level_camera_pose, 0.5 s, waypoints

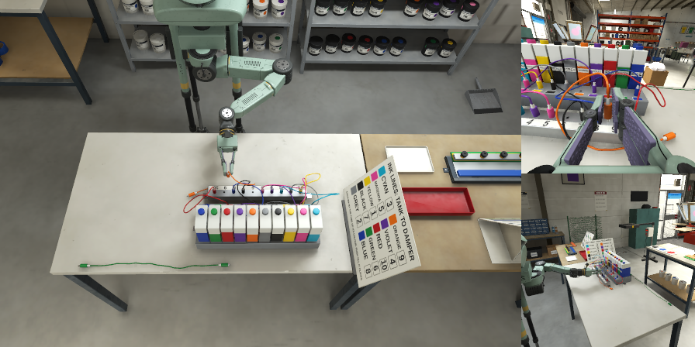R -95 1306 782, 7 17 -98, -100 -5 -7, 12. Base. Camera 1434, 2 86 51, 100 -3 0
R476827446507517402400495493012 B500500500

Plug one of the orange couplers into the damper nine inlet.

R472834436502511401400500498000
